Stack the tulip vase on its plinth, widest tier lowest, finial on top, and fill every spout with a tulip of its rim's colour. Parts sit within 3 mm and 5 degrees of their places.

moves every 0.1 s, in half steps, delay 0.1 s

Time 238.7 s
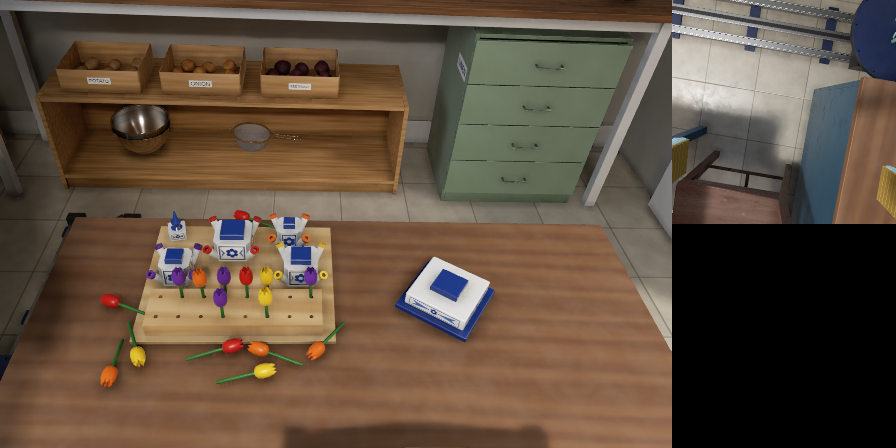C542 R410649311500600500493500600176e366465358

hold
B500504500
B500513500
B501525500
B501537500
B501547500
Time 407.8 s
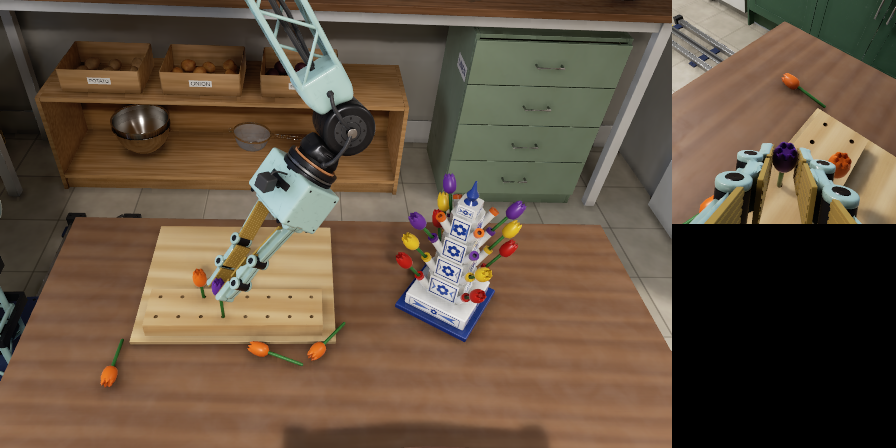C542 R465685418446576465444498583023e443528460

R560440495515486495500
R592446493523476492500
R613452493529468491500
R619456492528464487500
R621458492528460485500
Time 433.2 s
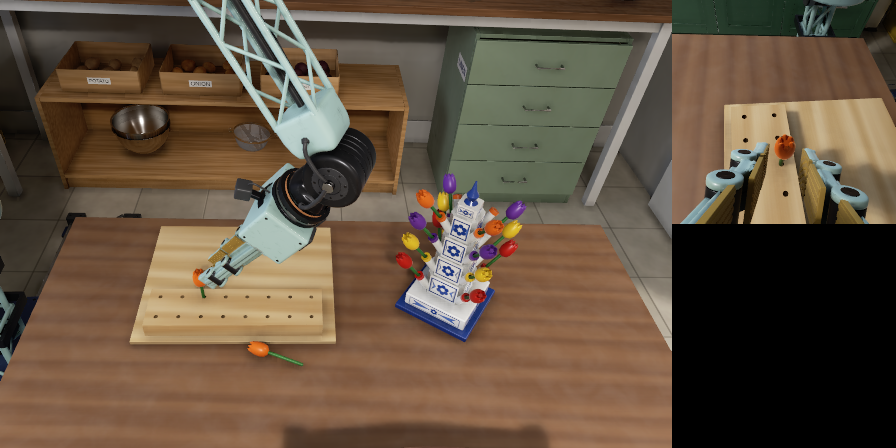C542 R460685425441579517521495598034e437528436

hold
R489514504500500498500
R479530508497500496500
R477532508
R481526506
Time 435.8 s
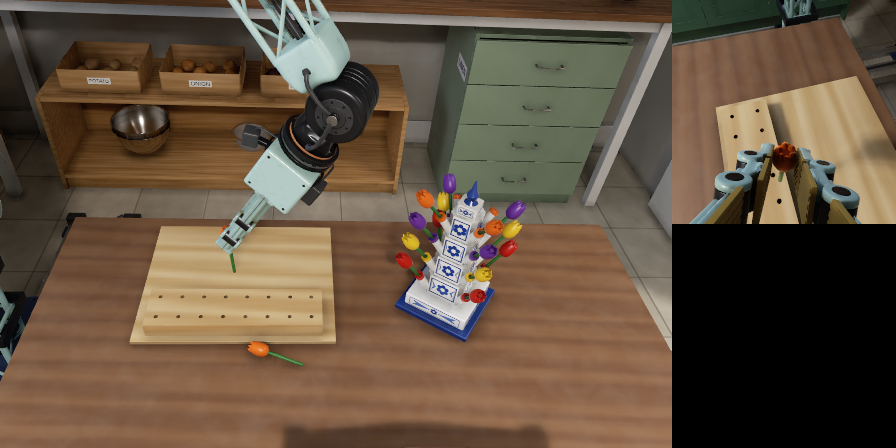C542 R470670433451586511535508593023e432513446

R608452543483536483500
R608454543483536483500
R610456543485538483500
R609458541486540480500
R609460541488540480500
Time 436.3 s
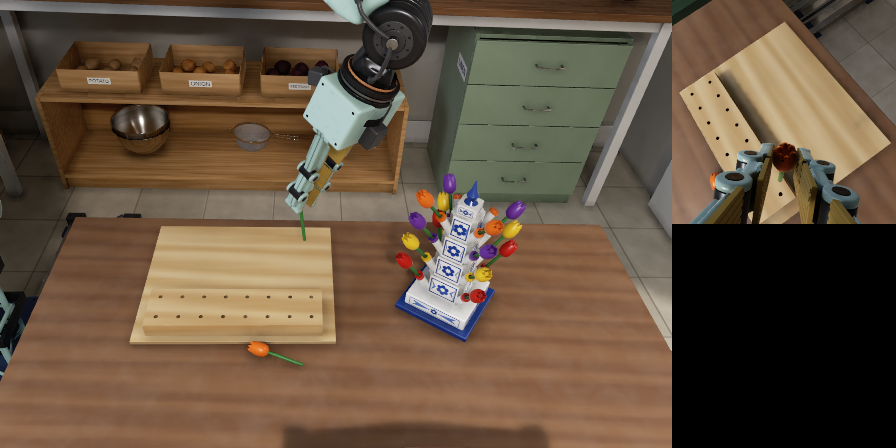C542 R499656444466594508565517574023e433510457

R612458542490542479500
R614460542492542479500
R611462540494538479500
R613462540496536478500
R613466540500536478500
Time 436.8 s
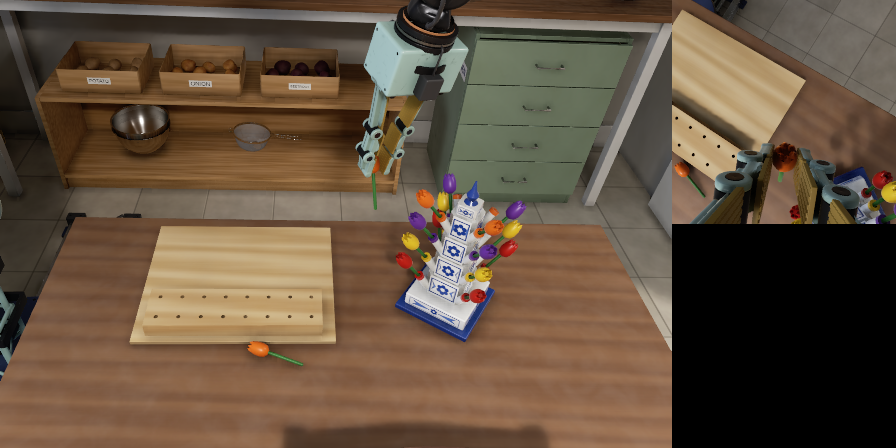C542 R530644456483598508590512542023e437514465

R612470536500534478500
R600478526500528480500
R583490519501520482500
R558508505501510486500
R535520493
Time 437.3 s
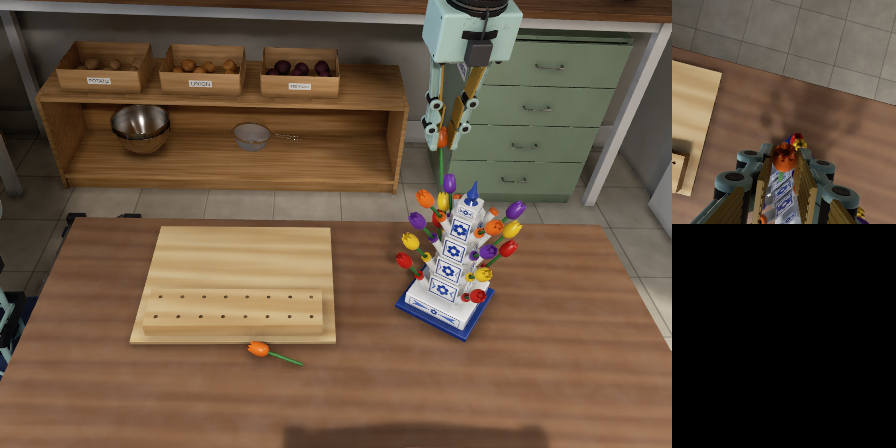C542 R557636464500600509599499515023e443525469

R517518491
R505508495501500496500
hold
hold
R499506496
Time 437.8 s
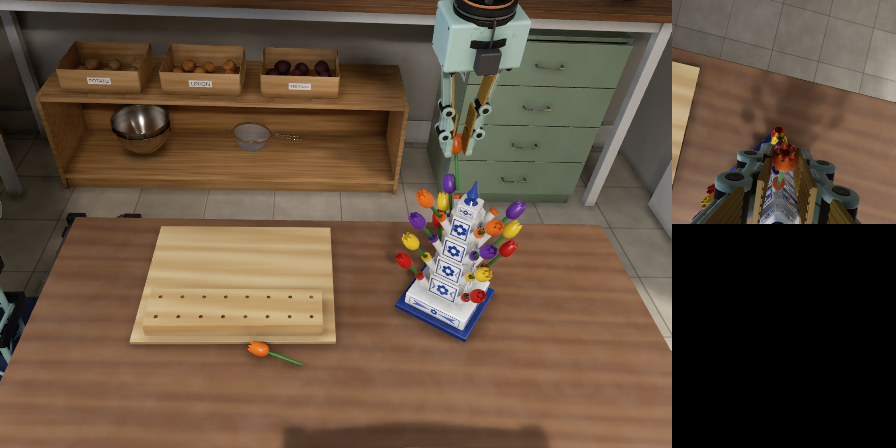C542 R562639463505599510599494514023e444527468

R499508492
R502514487
R503522485
R503528485
R503526485
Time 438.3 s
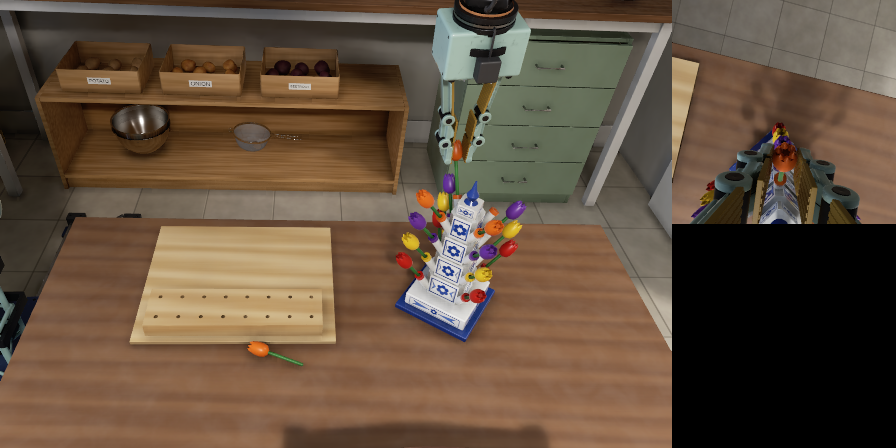C542 R562642461504599509599494514023e445530467

R504518489
R503510493
hold
R500502498
hold
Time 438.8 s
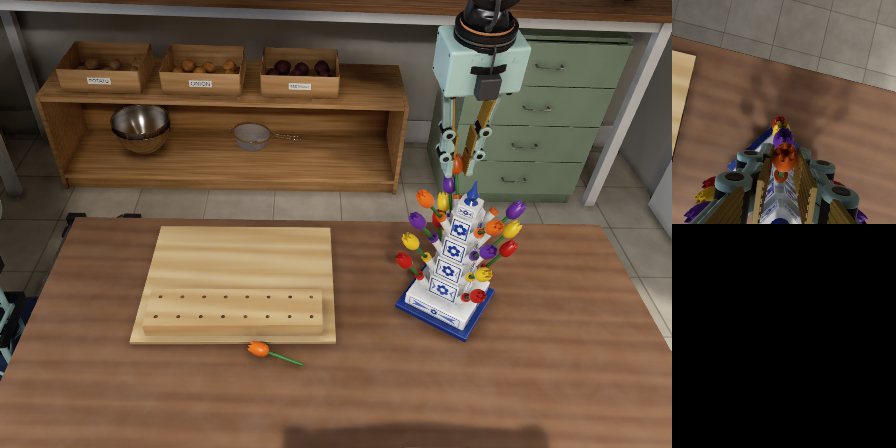C542 R563646459504599510599494514023e446533466

hold
R498500500500500500511
hold
R500500500
hold
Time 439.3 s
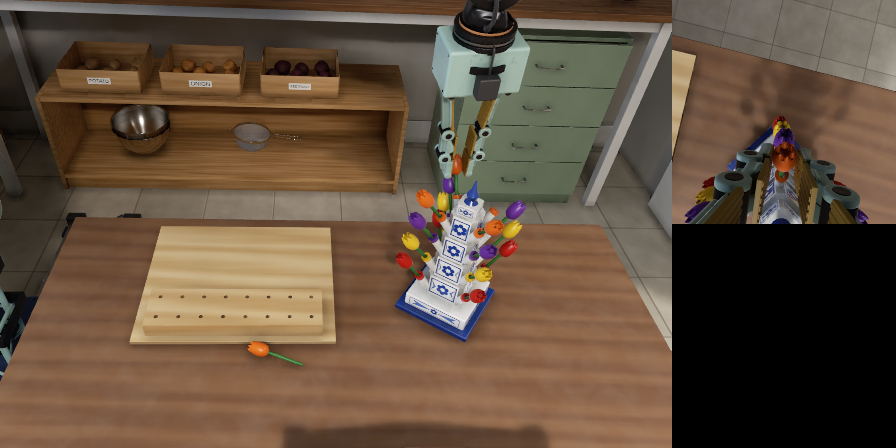C542 R563647459505599509599494514028e446532466

hold
hold
R498476498
R489454498500496500500
R467450500502486498500
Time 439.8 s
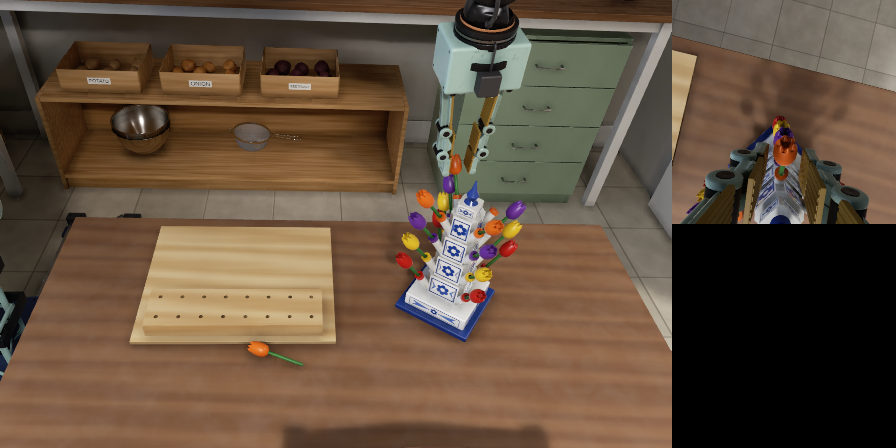C542 R562644458505599509599494514034e445531466

R444466496502474498500
R417484479502466498500
R399498460502462500500
R394512444504460499500
R399524437502460500500
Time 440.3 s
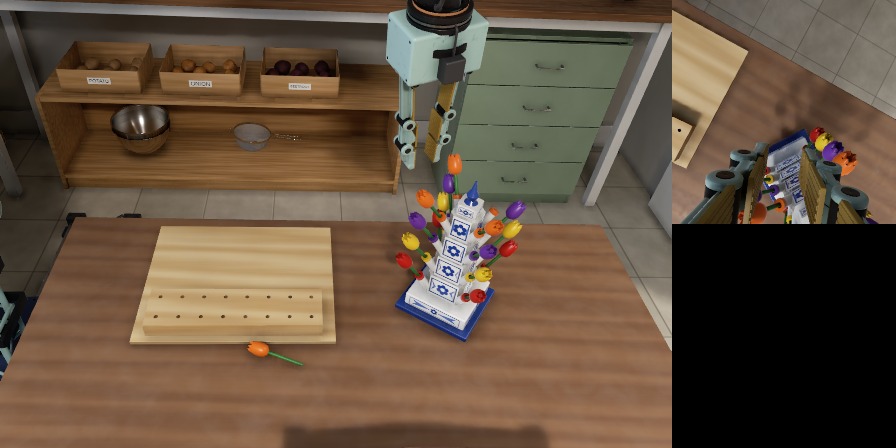C542 R542638452506599512590490542034e433508462

R404532432502462500500
R408538432502464498500
R412546429500464498500
R414550429498464498500
R420556429498466498500
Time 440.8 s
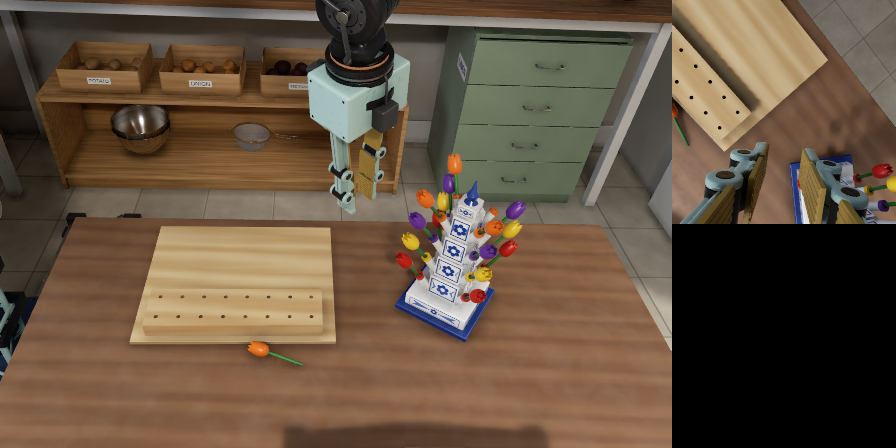C542 R516649434506599515569485571034e421495450

R422562429497468496500
R424568431497470496500
R429572434496472499500
R433578437496474499500
R438584440496476499500
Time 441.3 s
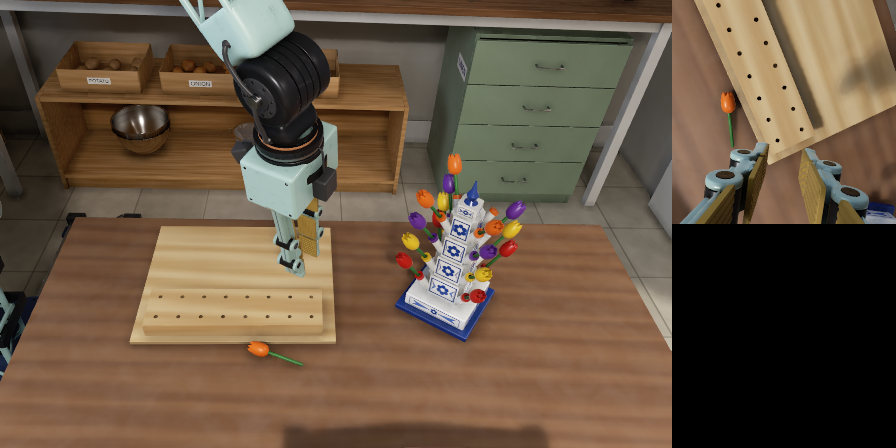C542 R495667414507599515544483588034e416496435

R443592444496478501500
R452592452496482501500
R461586467498490502500
R474572480499496504500
R488556492
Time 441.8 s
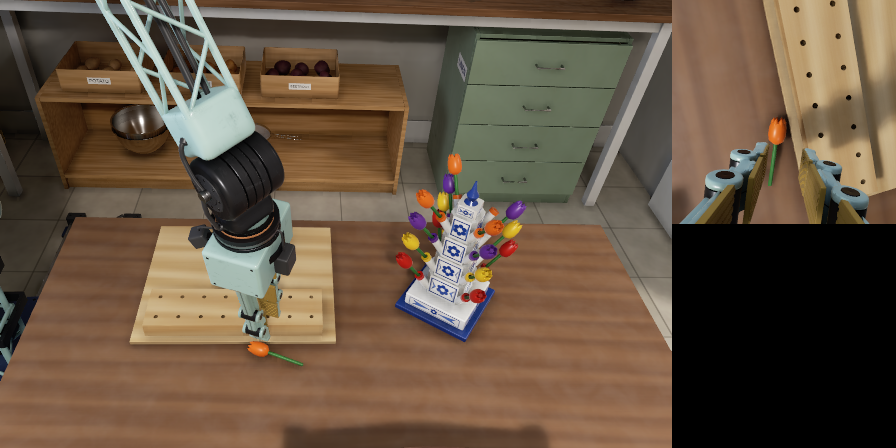C542 R482692402504599516529483594034e419509420

R496542501
R499522504
hold
hold
hold
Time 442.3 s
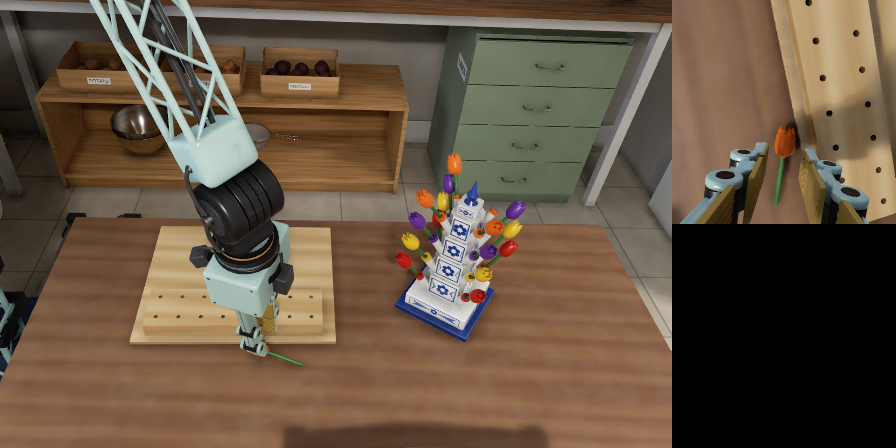C542 R481699402503599515529484594034e423516418

R502518502
R503536506
R503542506
R501536506
R501528504
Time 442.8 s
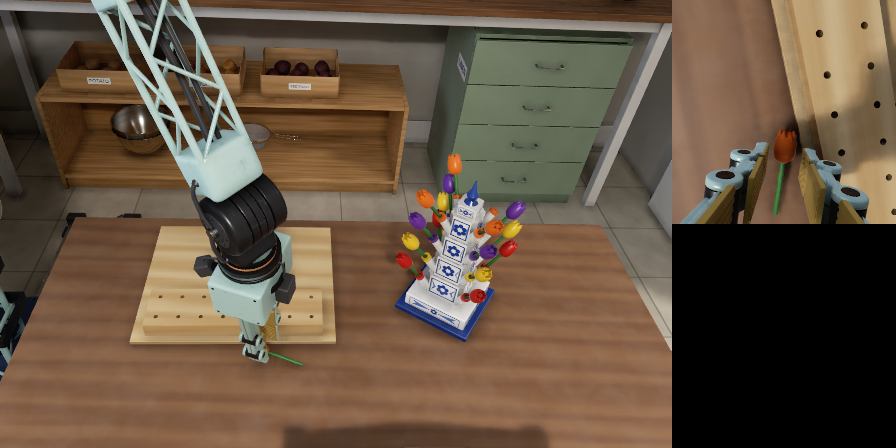C542 R481706403503599515529485594034e425521418

R501522504
hold
R500502500
hold
hold
R500500500500500500483
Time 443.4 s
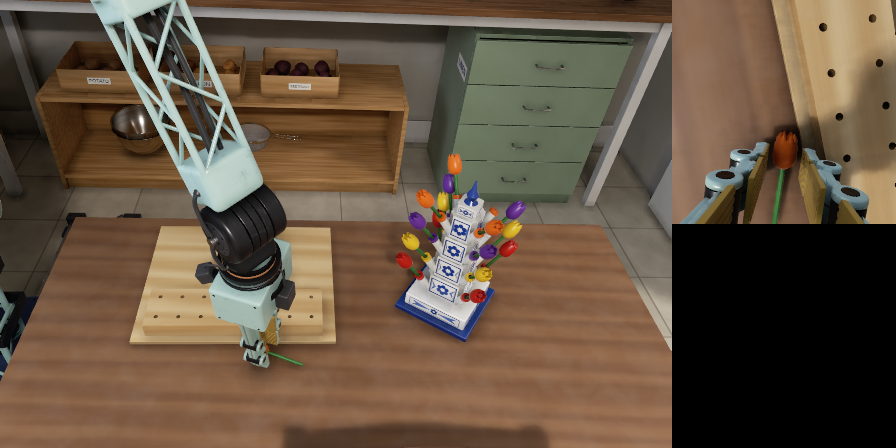C542 R482710403503599515529485594034e427524418

hold
hold
hold
hold
R500500500500500500493
R500500500500500500504
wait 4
R500464500
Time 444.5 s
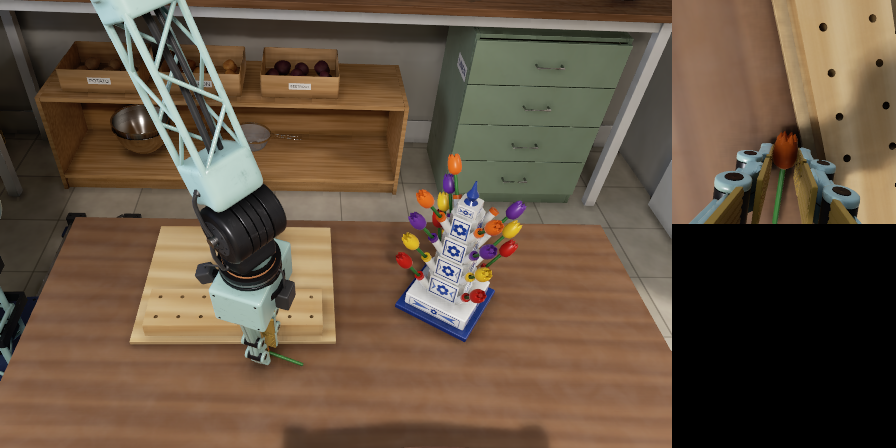C542 R482710403503599515529485594023e427524418

R502424500500504500500
R511392506501514496500
R527384511503526493500
R542382517506540491500
R557386522510550488500
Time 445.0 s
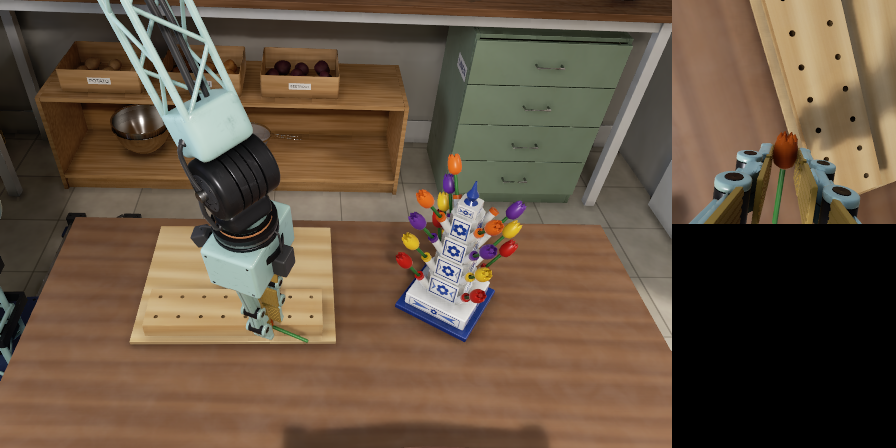C542 R484689404509599514539484591023e419507422

R568396526516554487500
R575400529517558485500
R583406531521562484500
R588410535525566483500
R596418535529568482500
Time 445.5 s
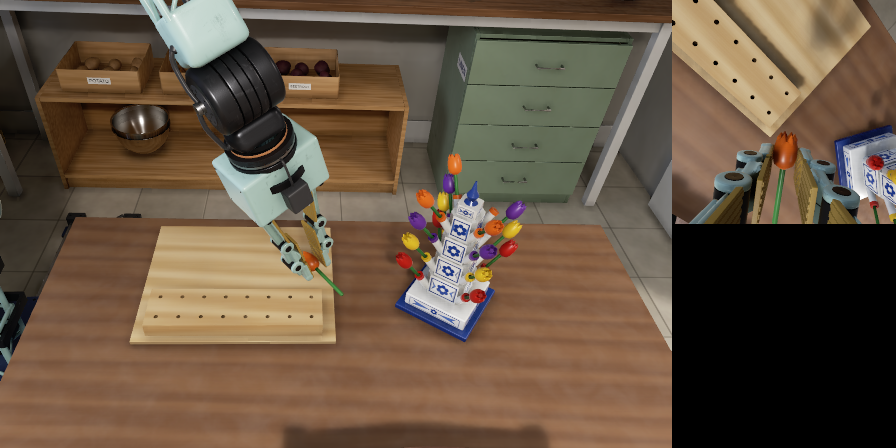C542 R503660412528595515577468555023e410490431

R601422538534568484500
R605430539536566483500
R609438541539566482500
R612444542542564484500
R616452542544562484500
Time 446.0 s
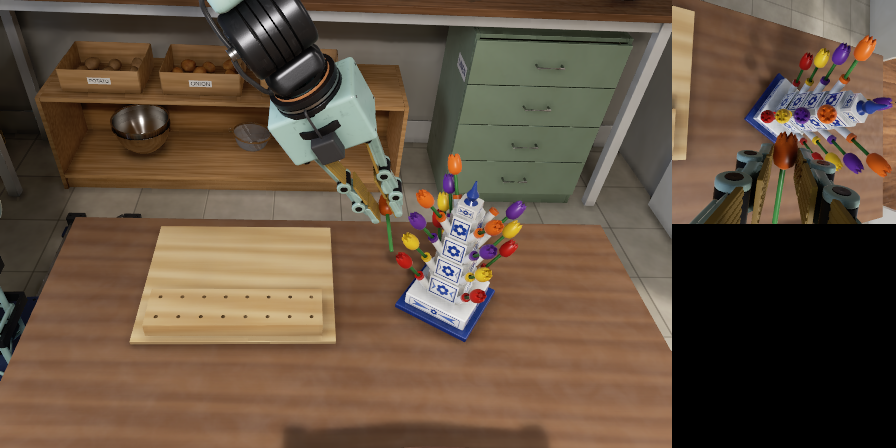C542 R530640422549585517587452486023e409486440

R618458545546562485500
R621464547548560485500
R623476548548556485500
R625486548550552485500
R623498548548548487500
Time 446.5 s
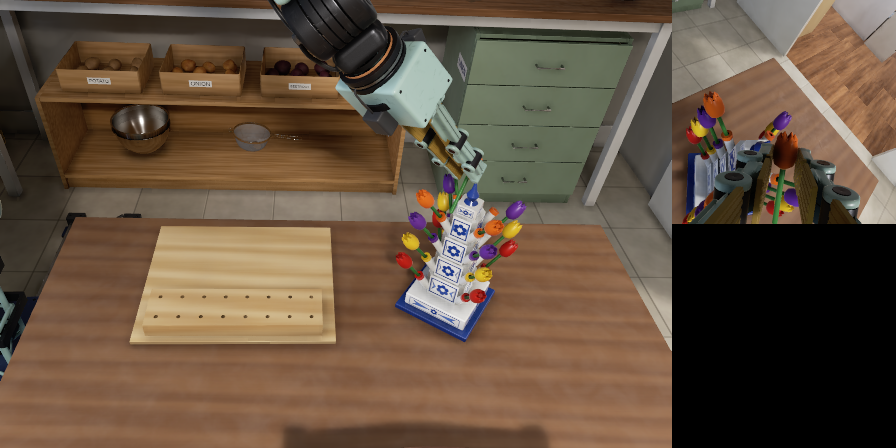C542 R562630434566573518557467424023e419493447

R616512544546544487500
R590532538537534489500
R558546526525524493500
R521546512513512495500
R496542503506504499500
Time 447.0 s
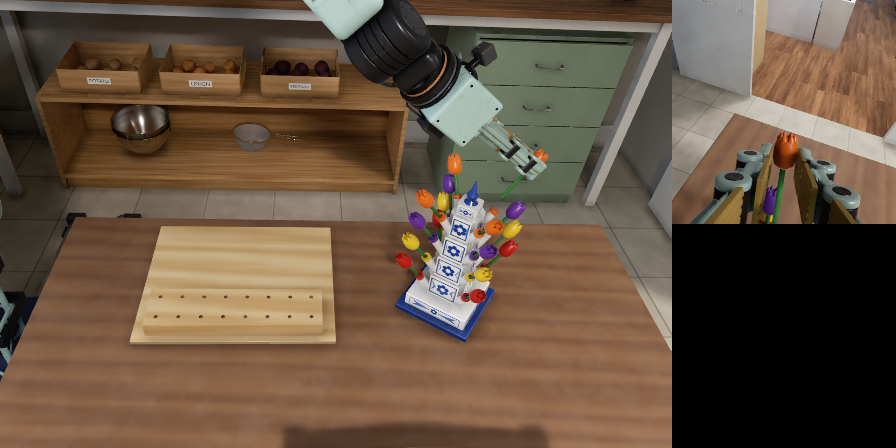C542 R587635445575563517524497403023e432510452

R491524498
R498508498500500502500
R498502500
hold
hold
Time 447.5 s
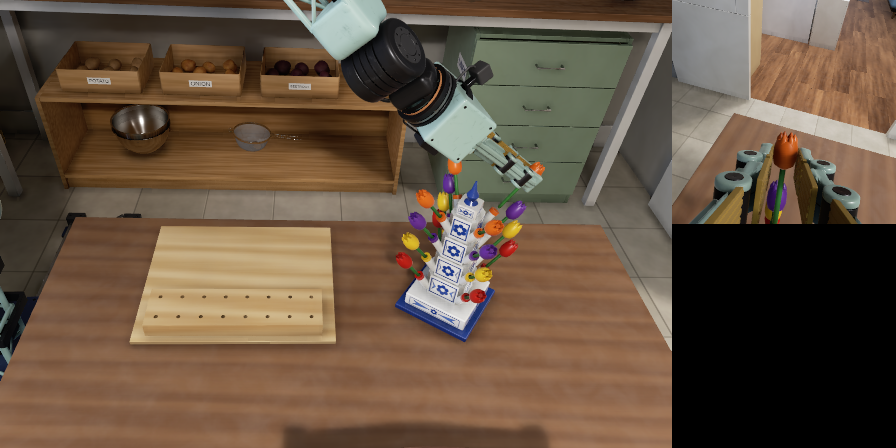C542 R586641445576563517522500403023e434513452

R498504500
R494508501
R490516500
R486524499
R483528495
